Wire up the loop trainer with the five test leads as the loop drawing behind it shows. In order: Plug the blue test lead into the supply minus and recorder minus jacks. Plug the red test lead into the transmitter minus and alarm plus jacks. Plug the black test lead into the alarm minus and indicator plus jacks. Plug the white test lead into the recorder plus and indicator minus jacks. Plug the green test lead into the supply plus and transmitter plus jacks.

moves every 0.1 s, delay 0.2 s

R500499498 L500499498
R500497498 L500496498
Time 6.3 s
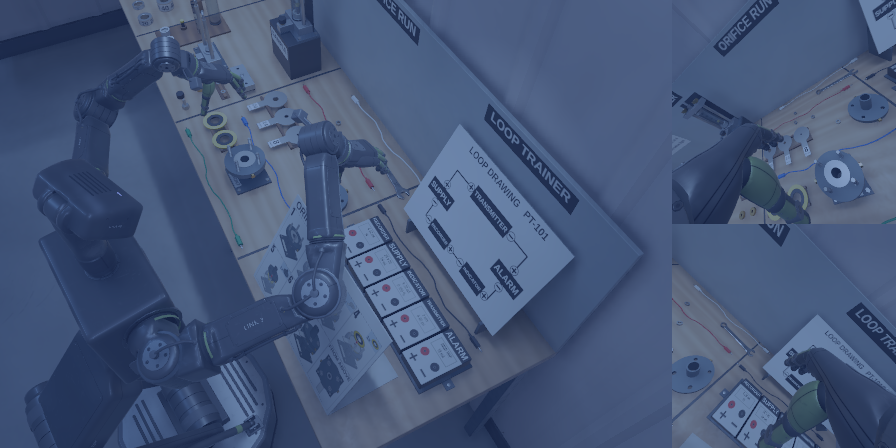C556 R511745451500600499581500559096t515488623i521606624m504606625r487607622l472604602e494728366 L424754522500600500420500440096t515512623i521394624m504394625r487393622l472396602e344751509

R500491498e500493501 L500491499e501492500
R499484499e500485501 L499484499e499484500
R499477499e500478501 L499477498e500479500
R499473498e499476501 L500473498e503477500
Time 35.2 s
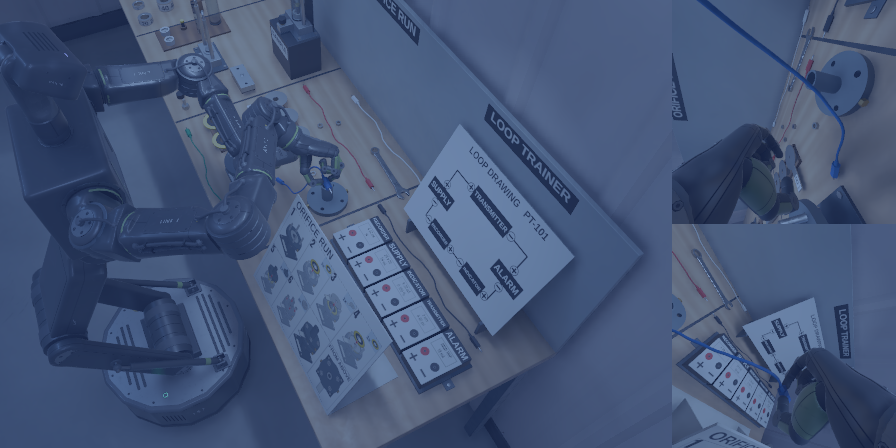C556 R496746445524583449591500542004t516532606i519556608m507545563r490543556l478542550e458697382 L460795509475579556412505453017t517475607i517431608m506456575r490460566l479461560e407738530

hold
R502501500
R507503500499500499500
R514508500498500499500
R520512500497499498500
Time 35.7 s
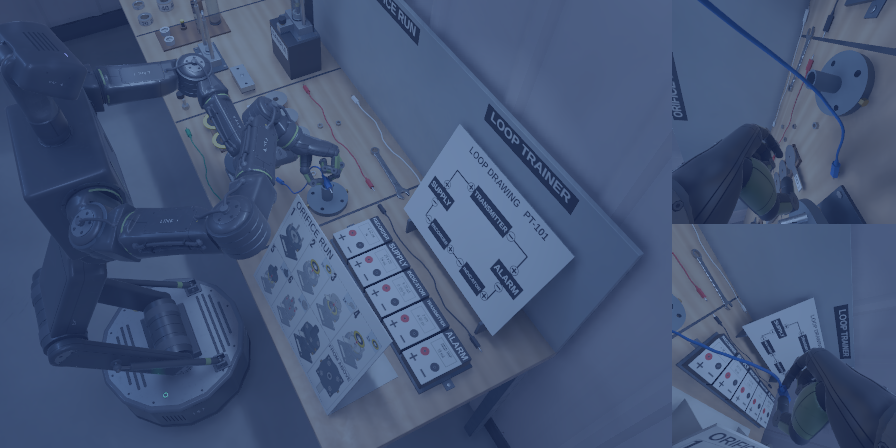C556 R496746445524583449591500542004t516532606i519556608m507545563r490543556l478542550e458697382 L460795509475579556412505453017t517475607i517431608m506456575r490460566l479461560e407738530

R525516499496499498500
R526519498495499497500t498505496i502489493
R522523498495499497500
R516526496496499498500t499507495i502488492
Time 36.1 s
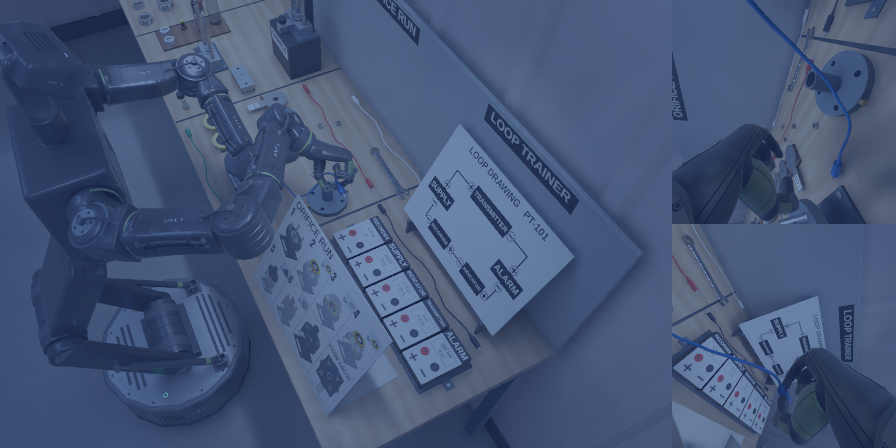C556 R505751444526580446590500543004t516532606i519556608m507545563r490543556l478542550e460700384 L460795509475579556412505453017t517475607i517431608m506456575r490460566l479461560e407738530

R512529495497499498500t500505496i500489493e504513505
R509530494497499497500t501503497i500491494e504513506
R506528494497499497500i501490494e504514506
R504523495497499498500 L499499501
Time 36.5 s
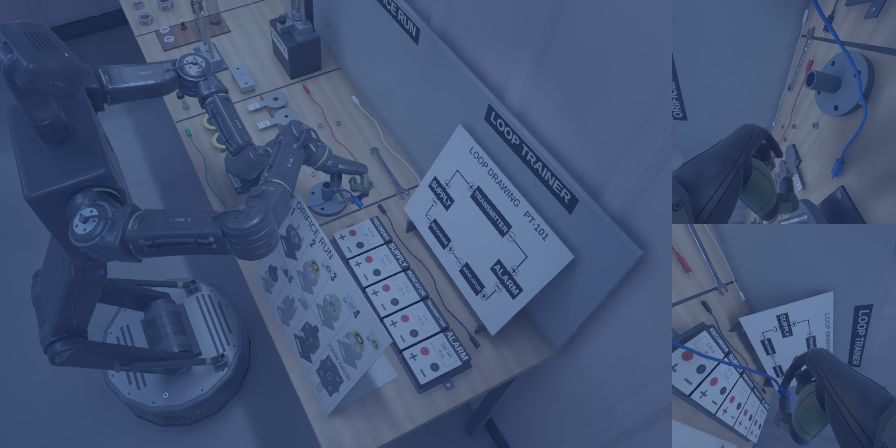C556 R514763443529575441590500544003t514533606i520556608m507545563r490543556l478542550e462706387 L460795509475579556412505453017t517475607i517431608m506456575r490460566l479461560e407738530

R503516497
R501509499499500499500
R500504499
hold
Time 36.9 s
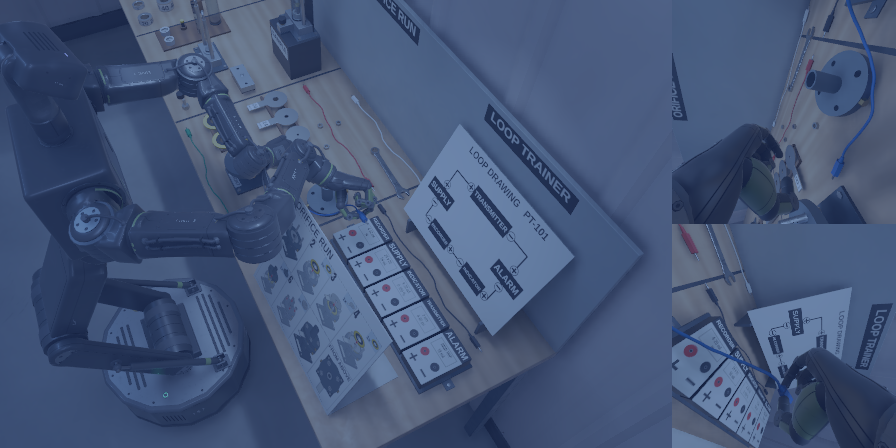C556 R517773440531572438589499545003t515533607i519556608m507545563r490543556l478542550e463710388 L460795509475579556412505453017t517475607i517431608m506456575r490460566l479461560e407738530

hold
hold
hold
R498498501 L498503500501499500500
L498508501502497501500
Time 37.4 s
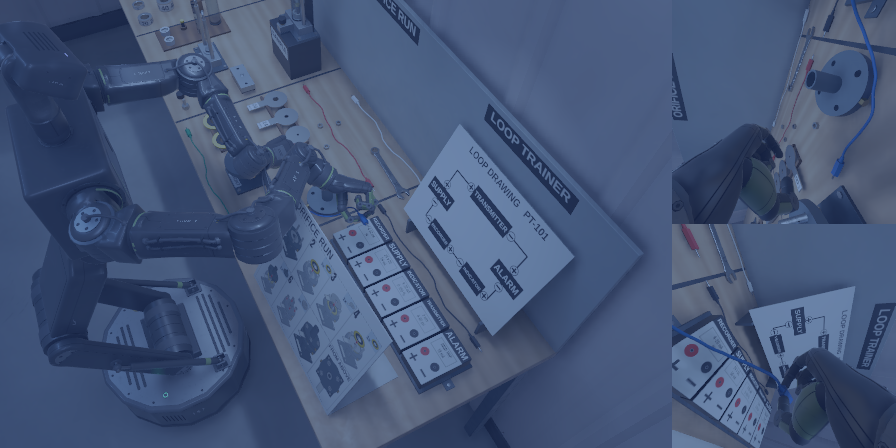C556 R517775440532572438589499545003t515533607i519556608m507545563r490543556l478542550e463711388 L460795509475579556412505453017t517475607i517431608m506456575r490460566l479461560e407738530

L497516501503493502500
L496523501504490502500
L496529501505489503500e501527477
L497531500504489503500e498534474
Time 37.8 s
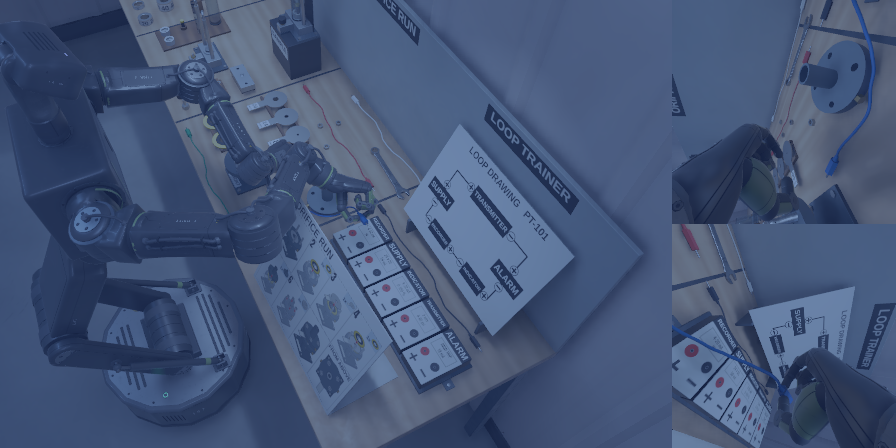C556 R517775440532572438589499545003t515533607i519556608m507545563r490543556l478542550e463711389 L460800509469576557415505447017t517475607i517431608m506456575r490460566l479461560e407741527

L497531500503491502500e496533475
L498528500503495501500e495527478
L499523500502498500500e494522483
L499517500e494518488
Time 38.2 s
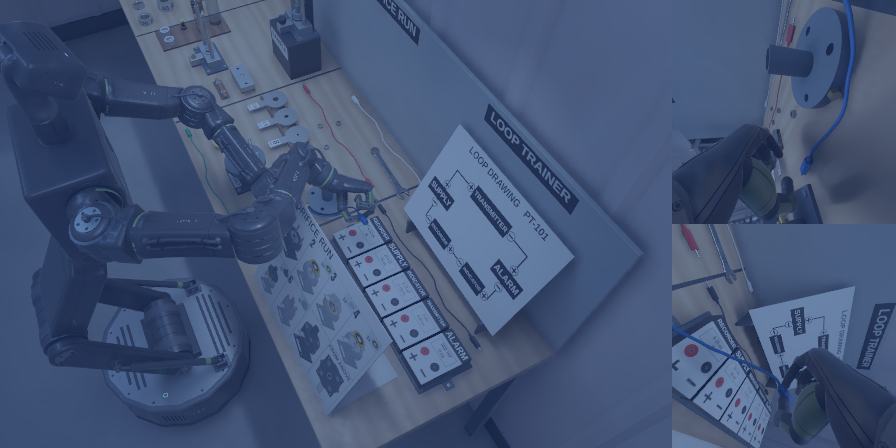C556 R517775440532572438589499545003t515533607i519556608m507545563r490543556l478542550e463711389 L458814510458571556424505435017t517475607i517431608m506456575r490460566l479461560e407754517

L499512500e495513492
L499509500e497509494
L499505500e498505496
L499502500
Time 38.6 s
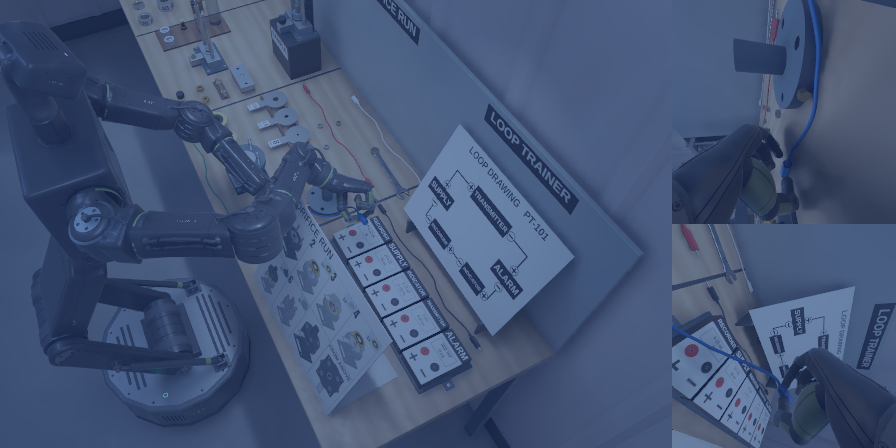C556 R517775440532572438589499545003t515533607i519556608m507545563r490543556l478542550e463711389 L459821509457571556424506435017t517475607i517431608m506456575r490460566l479461560e404762511

hold
Lt502500500
hold
Lt503500500
Rt501503497 L498500501
hold
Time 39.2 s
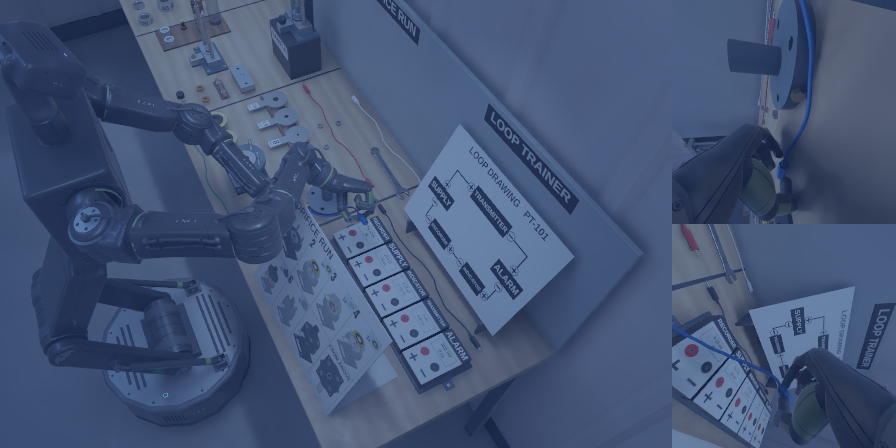C556 R517775440532572438589499545003t515533606i519556608m507545563r490543556l478542550e463711389 L459822509457571556424506435016t515475606i517431608m506456575r490460566l479461560e404763510

L499499502t504501501
L499499503
L499500504t503496501i501505500
L498503504t501495500
